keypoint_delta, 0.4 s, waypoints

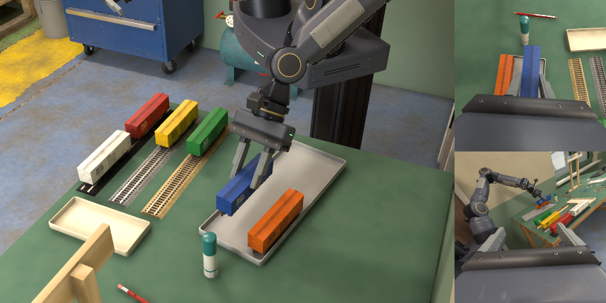R -241 548 1360, 57 9 -82, -80 29 -52, 110. L 27 660 761, -34 81 -49, -82 0 57, 35. Camera 767, -1 62 79, 100 1 0

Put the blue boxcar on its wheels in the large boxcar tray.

R500500500 L520499489503500498495500503
